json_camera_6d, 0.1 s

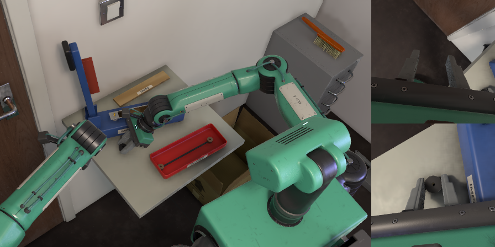R -213 78 1402, -64 60 48, -35 -79 51, 27. L -345 125 1151, -52 42 74, 24 -76 60, 46. Base. Camera 1216, 12 -58 -80
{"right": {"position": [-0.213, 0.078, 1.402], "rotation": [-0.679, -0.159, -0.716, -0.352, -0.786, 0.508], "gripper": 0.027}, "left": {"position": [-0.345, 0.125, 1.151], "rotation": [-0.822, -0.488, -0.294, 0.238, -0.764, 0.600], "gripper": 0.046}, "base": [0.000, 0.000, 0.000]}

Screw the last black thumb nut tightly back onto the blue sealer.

{"right": {"position": [-0.212, 0.076, 1.399], "rotation": [-0.679, -0.159, -0.716, -0.352, -0.786, 0.508], "gripper": 0.000}, "left": {"position": [-0.345, 0.125, 1.151], "rotation": [-0.822, -0.488, -0.294, 0.238, -0.764, 0.600], "gripper": 0.046}, "base": [0.000, 0.000, 0.000]}
